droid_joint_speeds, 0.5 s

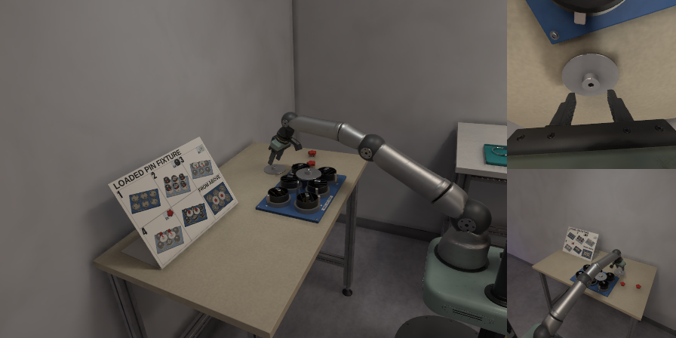R joints 9 56 -7 32 6 66 -2, 818 -152 52, 43 -9 -90, 19 98 0, 50. Torso joints 356. Base. Camera 162 1132 699, 47 -77 -43, -87 -48 -8

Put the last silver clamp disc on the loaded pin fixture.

[-0.01, -0.03, 0.00, 0.21, 0.00, -0.18, -0.01, 0.54, 0.000, 0.000, 0.000, 0.000]
